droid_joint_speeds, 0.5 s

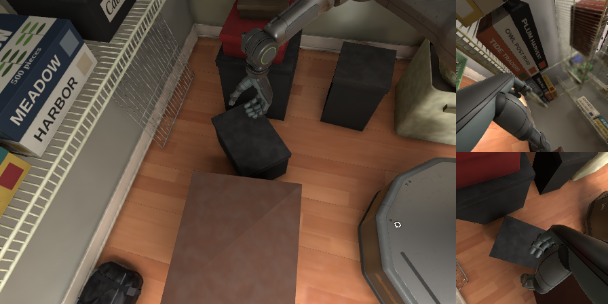R joints -14 88 105 83 -73 -156, 435 -693 379, 65 -14 -75, -73 16 -67, 50, tips 18 22 148, 25 90 149, 5 90 149, -15 90 145, -33 93 130. L joints -30 35 134 5 -3 122, 423 333 460, 62 -77 12, -78 -63 1, 114, tips 18 13 147, 25 -124 148, 5 -125 149, -15 -125 145, -33 -123 122. Torso joints 193. Camera 638 -150 1138, -10 -46 -88, -91 40 -10

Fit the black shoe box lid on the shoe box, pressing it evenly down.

done
